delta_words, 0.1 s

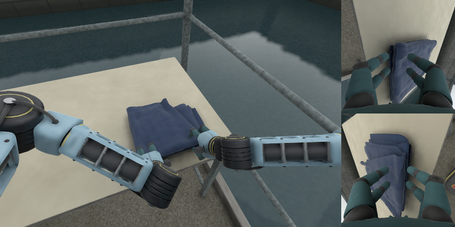R 99 515 315, -25 76 60, 29 65 -70, 36, tips 19 -26 131, 19 26 131, -19 26 131, -19 -26 131. L -76 515 243, -25 75 61, -28 -66 70, 37, tips 18 27 131, 19 -27 131, -19 -26 131, -19 26 131. Base. Head -6 49. Camera 591, 0 75 66, 100 0 0

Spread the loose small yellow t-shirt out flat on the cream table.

R right 2 up 32 near 1 tipnear 8 tipright 3 close 1t500500500i500500500m500500500r500500501 L left 12 up 31 near 7 tipnear 9 cw 2 tipright 2 close 1t500501500i500500500m500499500r500500500 B500500500 E499500
